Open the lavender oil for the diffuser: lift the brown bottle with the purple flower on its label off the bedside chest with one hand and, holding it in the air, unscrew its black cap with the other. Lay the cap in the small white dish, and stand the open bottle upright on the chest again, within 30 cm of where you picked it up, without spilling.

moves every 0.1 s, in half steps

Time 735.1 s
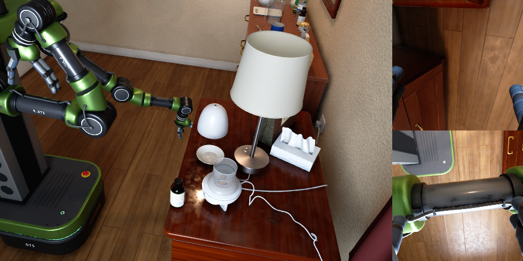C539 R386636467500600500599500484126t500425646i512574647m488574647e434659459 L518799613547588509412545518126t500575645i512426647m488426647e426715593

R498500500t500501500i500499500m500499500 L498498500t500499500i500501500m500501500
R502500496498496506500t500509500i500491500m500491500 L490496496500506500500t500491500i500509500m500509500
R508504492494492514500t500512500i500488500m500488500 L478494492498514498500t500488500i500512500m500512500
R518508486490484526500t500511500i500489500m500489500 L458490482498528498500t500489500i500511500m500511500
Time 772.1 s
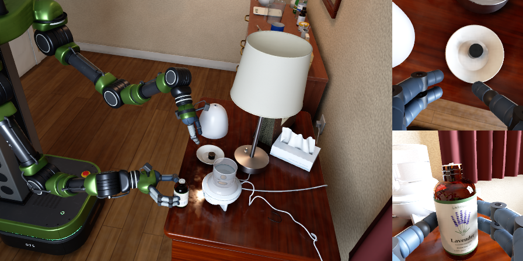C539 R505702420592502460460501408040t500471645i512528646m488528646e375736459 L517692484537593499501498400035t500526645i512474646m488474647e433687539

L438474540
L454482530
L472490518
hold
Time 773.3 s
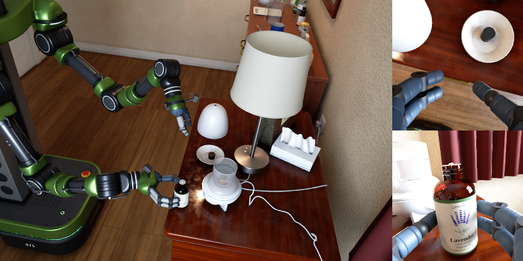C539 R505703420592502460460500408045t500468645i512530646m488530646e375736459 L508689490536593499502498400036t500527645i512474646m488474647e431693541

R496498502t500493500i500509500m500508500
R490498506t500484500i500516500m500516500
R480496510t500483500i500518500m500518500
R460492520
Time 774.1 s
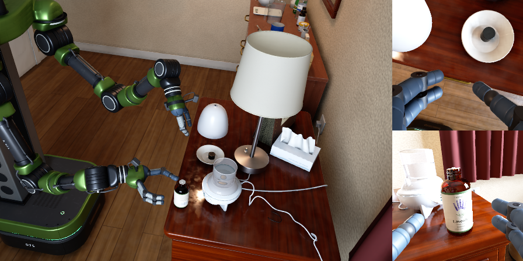C539 R493700425592502460460501408084t500449645i512550646m488550646e365740463 L508689490536593499501498400036t500527645i512474646m488474647e431693541

R410466540
R430470532
R448476522
R470484514
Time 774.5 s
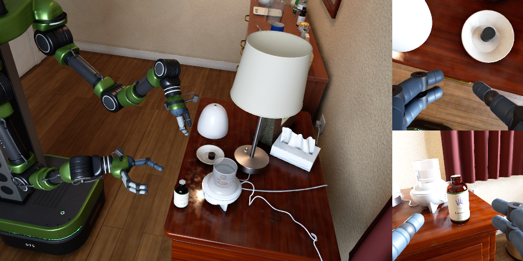C539 R480696430592502460460501408084t500449645i512550646m488550646e357742467 L508689490536593499502498400036t500527645i512474646m488474647e431693541

hold
hold
hold
hold
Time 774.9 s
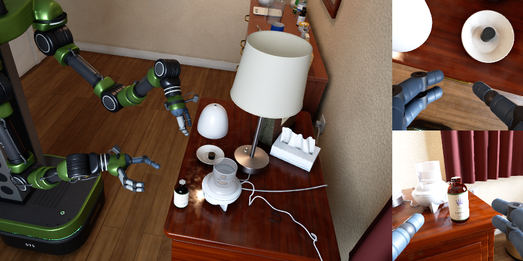C539 R479695431592502460460500408084t500449645i512550646m488550646e356742467 L508689490536593499502498400036t500527645i512474646m488474647e431693541

hold
hold
hold
hold
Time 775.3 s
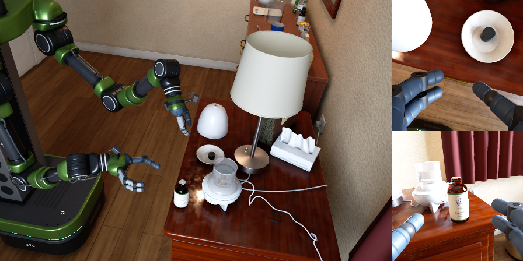C539 R479695431592502460460500408084t500449645i512550646m488550646e355742467 L508689490536593499501498400036t500527645i512474646m488474647e431693541

R498498502
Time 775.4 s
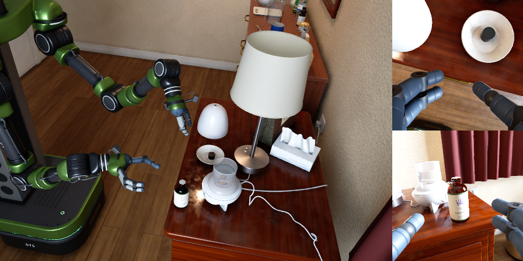C539 R479695431592502460460500408084t500449645i512550646m488550646e355742467 L508689490536593499501498400036t500527645i512474646m488474647e431693541

done
